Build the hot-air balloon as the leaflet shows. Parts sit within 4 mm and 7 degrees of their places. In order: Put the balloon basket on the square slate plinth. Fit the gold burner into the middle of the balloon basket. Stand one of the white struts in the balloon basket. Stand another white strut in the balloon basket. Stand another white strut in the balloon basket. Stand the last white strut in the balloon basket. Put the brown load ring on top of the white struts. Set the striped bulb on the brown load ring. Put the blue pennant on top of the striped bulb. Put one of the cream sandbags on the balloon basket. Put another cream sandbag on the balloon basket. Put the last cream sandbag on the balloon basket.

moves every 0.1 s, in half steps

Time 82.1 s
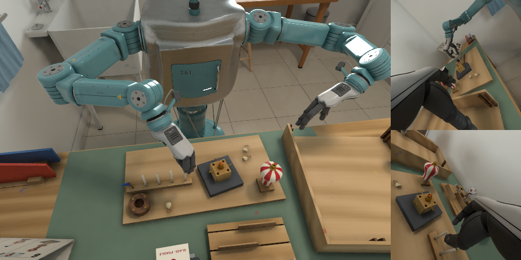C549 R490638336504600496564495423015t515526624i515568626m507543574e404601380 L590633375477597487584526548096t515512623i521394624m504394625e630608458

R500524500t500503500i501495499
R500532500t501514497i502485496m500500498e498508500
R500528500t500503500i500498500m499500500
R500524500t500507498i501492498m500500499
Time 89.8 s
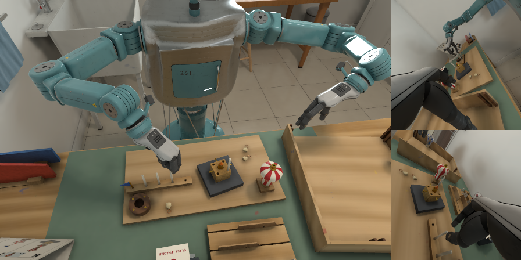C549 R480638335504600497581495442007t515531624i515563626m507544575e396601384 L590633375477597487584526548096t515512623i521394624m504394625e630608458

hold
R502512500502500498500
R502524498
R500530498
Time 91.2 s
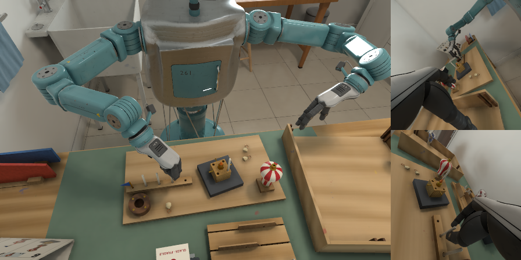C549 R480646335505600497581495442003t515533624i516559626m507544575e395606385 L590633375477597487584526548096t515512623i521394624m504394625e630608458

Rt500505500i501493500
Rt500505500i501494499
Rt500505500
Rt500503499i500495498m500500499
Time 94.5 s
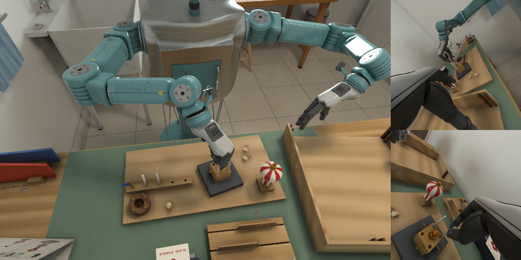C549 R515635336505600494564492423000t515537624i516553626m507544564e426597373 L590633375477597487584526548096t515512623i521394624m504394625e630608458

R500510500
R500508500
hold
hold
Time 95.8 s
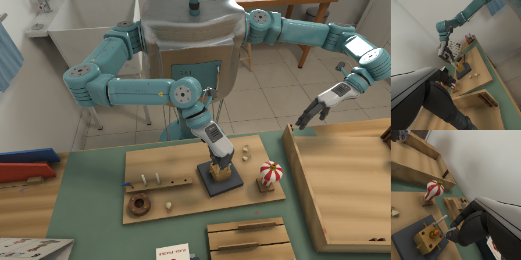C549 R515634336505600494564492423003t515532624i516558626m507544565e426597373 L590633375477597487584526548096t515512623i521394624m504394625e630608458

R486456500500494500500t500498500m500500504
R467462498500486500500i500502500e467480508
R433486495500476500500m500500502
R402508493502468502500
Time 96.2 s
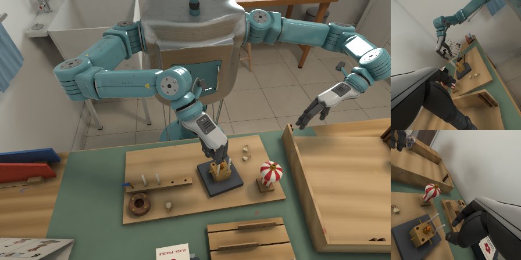C549 R508627336505600494571492430008t515530624i515563625m507544569e418594375 L590633375477597487584526548096t515512623i521394624m504394625e630608458

R388522490502466502500m499500502
R388522490502466502500m499500502
R396520491502468502500m500500502
R402520493500470502500m500500502
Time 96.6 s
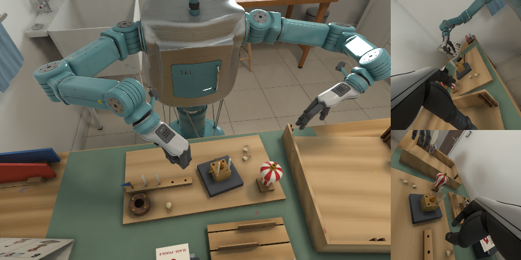C549 R484632334505600497586494449008t515530624i516563625m506543572e400601382 L590633375477597487584526548096t515512623i521394624m504394625e630608458

R421522494500474502500m500500502e457514526
R439520496500478502500m500500502e470508520
R465520496500486502500
R486518498500492500500
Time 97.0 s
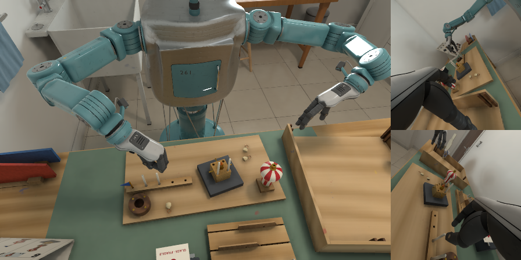C549 R471636333505600497593494463008t515530624i516563625m506543574e392603387 L590633375477597487584526548096t515512623i521394624m504394625e630608458

R498512498
R500506500
hold
hold
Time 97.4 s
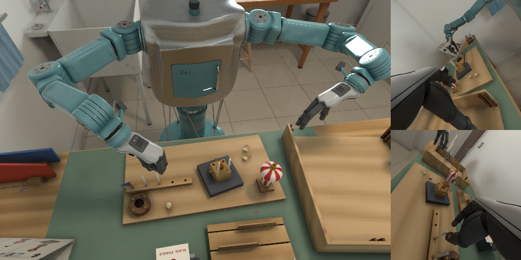C549 R470638333505600498593494465008t515530624i516563625m506543574e392604387 L590633375477597487584526548096t515512623i521394624m504394625e630608458

R500512500502500502500
R500524500
R500530500
R500530502
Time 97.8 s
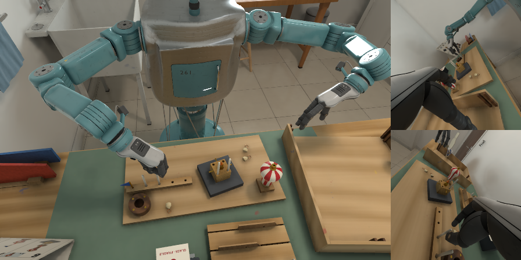C549 R470643333504600499593495465008t515530624i516563625m506543574e392606387 L590633375477597487584526548096t515512623i521394624m504394625e630608458

R500526500
R500518500
R500510500
hold
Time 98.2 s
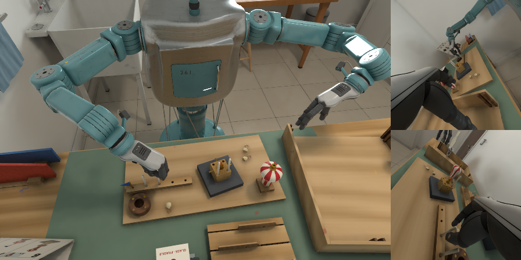C549 R470646333505600499593495465008t515530624i516563625m506543574e392608387 L590633375477597487584526548096t515512623i521394624m504394625e630608458

hold
hold
hold
R502500498
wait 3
Rt500506500i500495500
hold
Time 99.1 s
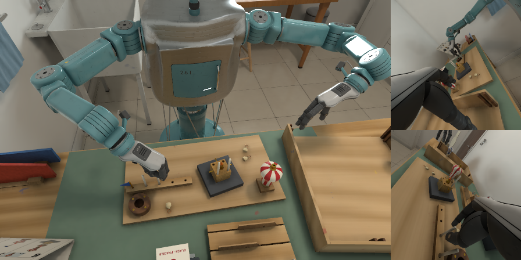C549 R471646333505600499593495465006t515531625i516562625m506543574e392608387 L590633375477597487584526548096t515512623i521394624m504394625e630608458

Ri500495500
Rt500505500i501495500
Rt500505500i501495500
Rt500505500i501495500
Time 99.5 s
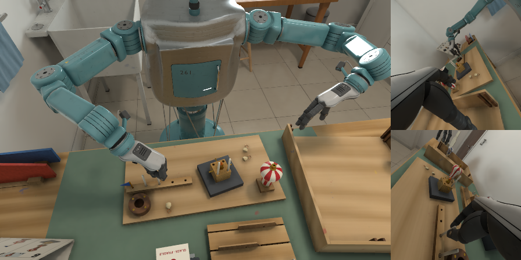C549 R471646333505600499593495465000t515537625i516557626m506543574e392608387 L590633375477597487584526548096t515512623i521394624m504394625e630608458

Rt500502499i500497499
Rt501506497i501493497m500500498
R500490500t501507497m500500497
R500470500t501508498i501493498m500500497
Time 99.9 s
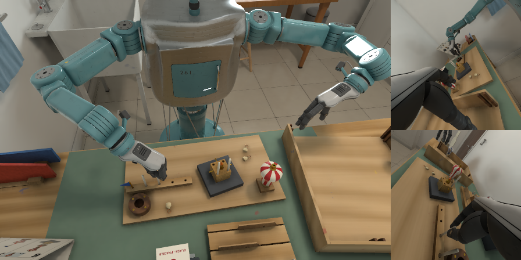C549 R471645333505600499593495465000t515538624i516555625m506543573e392608387 L590633375477597487584526548096t515512623i521394624m504394625e630608458

R506450501m500500497
R515436504m500500497
R540438511m500500497e524466483
R573454521e539468475
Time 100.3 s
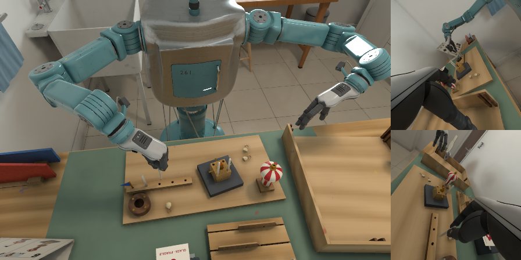C549 R474633334505600499593495465000t515539625i516555626m506544569e395602385 L590633375477597487584526548096t515512623i521394624m504394625e630608458

R596470528498498500500m500500497
R605476531
R605476531
R605478531i501492497m500501498
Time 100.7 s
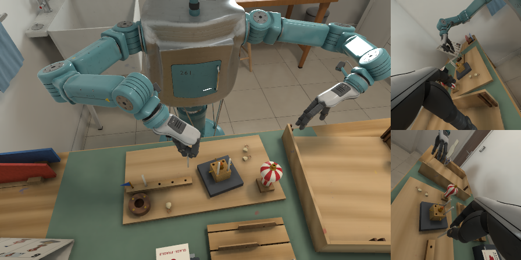C549 R493628339504600498594495466000t515539625i516555626m506544566e408598378 L590633375477597487584526548096t515512623i521394624m504394625e630608458

R601480529e572472479
R594484528
R576498522
R552520515
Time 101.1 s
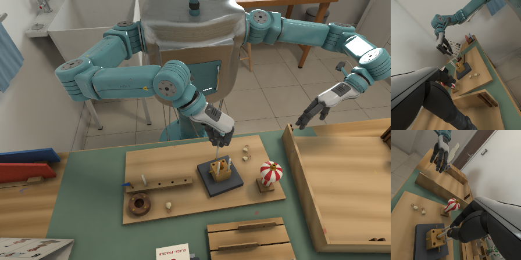C549 R516625346504600498594495465000t515538625i516555626m506545565e423593374 L590633375477597487584526548096t515512623i521394624m504394625e630608458

R529530508
R510526503
R502516502
R500508500
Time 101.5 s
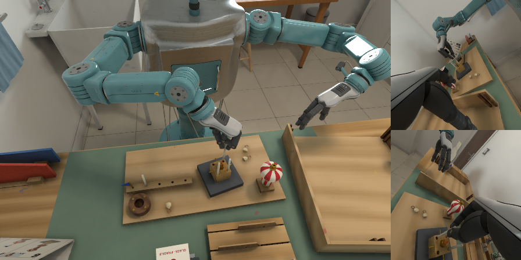C549 R519630347504600498594495465000t515538625i516555626m506545565e426596373 L590633375477597487584526548096t515512623i521394624m504394625e630608458

hold
hold
hold
hold
R498504498
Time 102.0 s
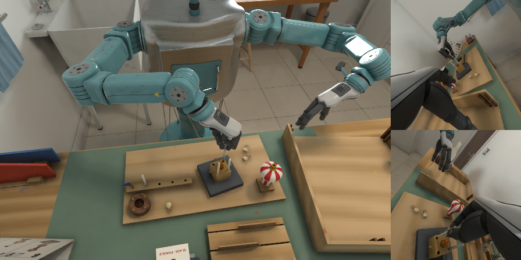C549 R519630347505600498594495465000t515538625i516555626m506545565e426596373 L590633375477597487584526548096t515512623i521394624m504394625e630608458

R498508498
R500510498
R500512498
R500512500
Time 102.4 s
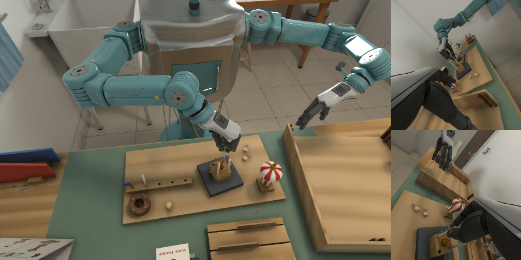C549 R519632347505600498594495465000t515538625i516555626m506545565e425597373 L590633375477597487584526548096t515512623i521394624m504394625e630608458

R500510500
R500510500
R500510500
R500510500
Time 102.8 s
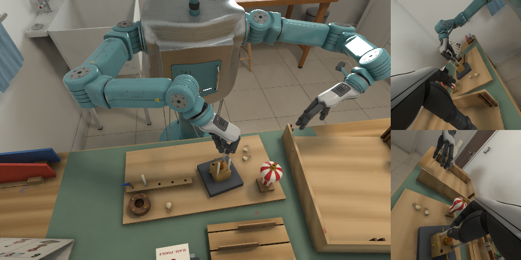C549 R519635347505600498594495465000t515538625i516555626m506545565e425598373 L590633375477597487584526548096t515512623i521394624m504394625e630608458

R500510500
R500510500
R500508500
hold
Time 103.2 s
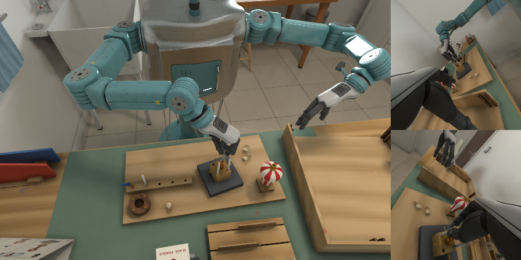C549 R519636347505600498594495465000t515538625i516555626m506545565e425600373 L590633375477597487584526548096t515512623i521394624m504394625e630608458

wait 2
Rt501504499i501497499
Rt500501500i500499500
Rt500499500i500501500
Rt500498500i500501500
Rt500498500i500502500
R500498500500502500500t500497500i499503500
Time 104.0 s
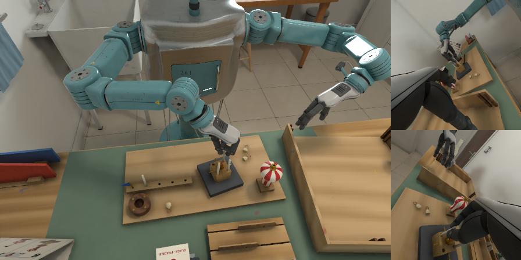C549 R519636347505600498594495465000t515536625i516557626m506545565e425600373 L590633375477597487584526548096t515512623i521394624m504394625e630608458

R500482500t500494500i499507500m500499503
R498464500500498500500i499505499m500498504
R492454499500494500500m500500503
R479458495500492500500t500499499m500500502
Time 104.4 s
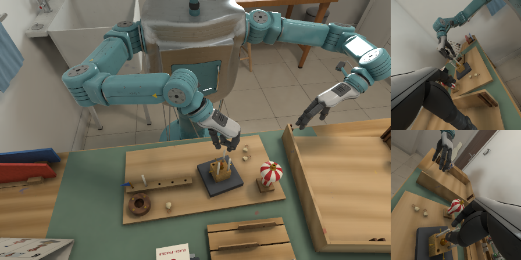C549 R518629346505600498594495467007t515530625i515562625m507544568e425597373 L590633375477597487584526548096t515512623i521394624m504394625e630608458

R450478484500486500500m500500502e465496507
R418502476500480500500m500500502e441512512
R402512474502476500500m500500502e432522517
R398514475502476500500m500500502
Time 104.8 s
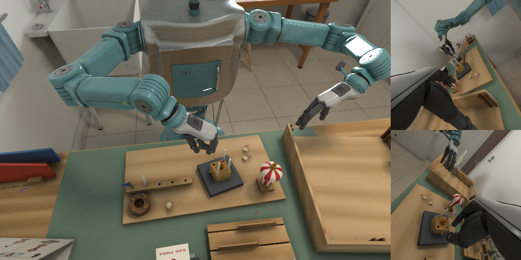C549 R501629342505600499598495481007t515531624i515562625m507543571e414598376 L590633375477597487584526548096t515512623i521394624m504394625e630608458

R400516473500476500500m500500502
R400516473500476500500m500500502
R400516473500476502500m499500502
R400514475500476502500m499500502
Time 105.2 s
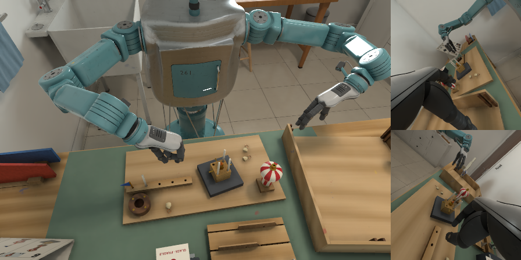C549 R479632336505600500600495499007t515531624i515563625m506543573e404604380 L590633375477597487584526548096t515512623i521394624m504394625e630608458

R408514476500478502500e476504513
R419514478500480500500e483502508
R435514482500482500500e491502505
R450518486500486502500
